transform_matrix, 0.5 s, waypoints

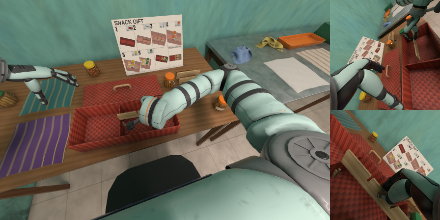R 386 -35 125, 9 1 -100, 100 1 9, 0, tips 14 33 104, 17 43 105, 4 42 105. L 450 223 252, 0 0 -100, -57 82 0, 81, tips 13 10 103, 18 -89 104, 3 -90 105. Base. Head -17 52. Camera 134 -21 543, 48 -18 -86, -29 -96 4
right matrix: -0.011 0.996 0.091 0.386 1.000 0.011 0.007 -0.035 0.006 0.092 -0.996 0.125; gripper: 0.000; thumb: 0.014 0.033 0.104; index: 0.017 0.043 0.105; middle: 0.004 0.042 0.105
left matrix: -0.819 -0.573 0.002 0.450 -0.573 0.819 -0.001 0.223 -0.001 -0.002 -1.000 0.252; gripper: 0.081; thumb: 0.013 0.010 0.103; index: 0.018 -0.089 0.104; middle: 0.003 -0.090 0.105
base: 0.000 0.000 0.000
head: -0.300 0.902

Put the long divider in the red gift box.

right matrix: -0.011 0.996 0.092 0.387 1.000 0.011 0.007 -0.035 0.006 0.092 -0.996 0.098; thumb: 0.018 0.066 0.083; index: 0.016 0.020 0.091; middle: 0.005 0.028 0.096
left matrix: -0.819 -0.573 0.002 0.450 -0.573 0.819 0.000 0.223 -0.002 -0.001 -1.000 0.252
